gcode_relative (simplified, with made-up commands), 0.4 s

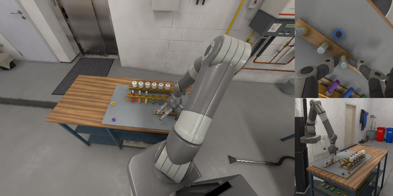R 411 -251 60, -1 7 -100, -11 99 7, 22, tips 0 -24 175, 30 125 157, 0 21 178, -30 122 160. Base. Head -22 51. Camera 11 127 861, 58 -24 -77, -38 -92 0

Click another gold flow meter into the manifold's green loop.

G91 G1 X0.0 Y0.0 Z1.8 A0.0 B0.0 C0.0 S0.0
M100 (thumb) 0.0 5.3 -0.2
M100 (middle) 0.0 -5.3 -0.2
